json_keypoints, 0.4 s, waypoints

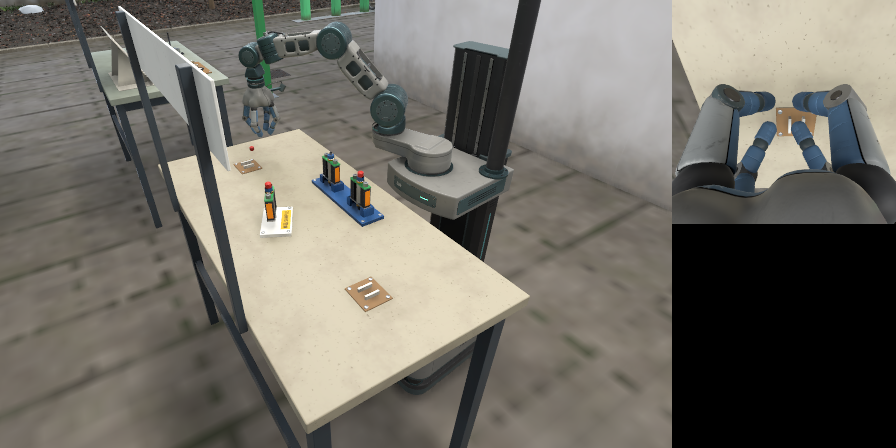R 385 -520 115, -1 1 -100, 78 63 0, 35, tips 0 -27 158, 27 0 158, 0 27 158, -27 0 158. Base. Camera 1042 829 732, -48 -66 -58, -80 60 -2
{"arm": {"points": [385.6, -521.7, 235.4, 363.4, -537.4, 115.3, 406.0, -502.7, 115.5], "thumb": [0.0, -27.3, 157.7], "index": [27.1, 0.0, 157.5], "middle": [0.0, 26.6, 157.7], "ring": [-27.0, 0.0, 157.6]}, "base": [0.0, 0.0, 0.000]}

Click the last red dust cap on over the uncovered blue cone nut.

{"arm": {"points": [395.0, -618.1, 190.8, 373.2, -635.4, 70.9, 416.0, -600.5, 70.8], "thumb": [0.0, -27.4, 157.9], "index": [27.1, 0.0, 157.8], "middle": [0.0, 26.9, 157.8], "ring": [-27.4, 0.0, 157.6]}}
